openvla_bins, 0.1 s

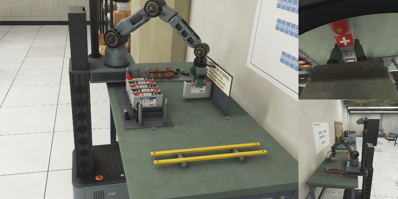R 269 -89 1725, -5 91 42, 21 42 -88, 34. Base. Camera 739, 4 -90 -42

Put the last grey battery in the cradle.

129 110 120 128 128 128 0 128 128 128
